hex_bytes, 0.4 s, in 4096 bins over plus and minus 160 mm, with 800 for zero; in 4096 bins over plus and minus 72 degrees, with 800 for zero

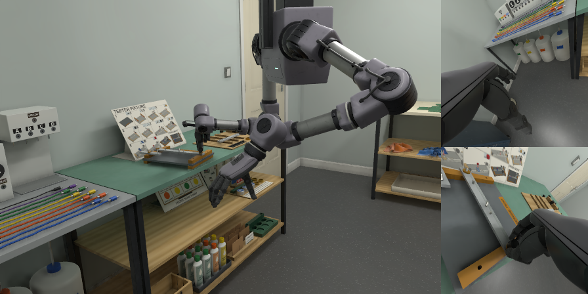R -122 467 1727, 0 100 0, -8 0 100, 18, tips 15 30 124, 22 63 125, 5 63 126, -12 43 55, -28 40 51. L 20 408 957, 0 100 0, 99 0 16, 96, tips 15 12 123, 26 -105 124, 5 -106 125, -16 -106 122, -40 -102 103. Base. Camera 541, -1 26 97, 100 4 0

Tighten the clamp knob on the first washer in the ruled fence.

7FF8057FB7FC7F97FAD4C7F678382980181B80F80084B827800800800800800800800800800800800800000800800800800800800800800800800800800800800800800800800
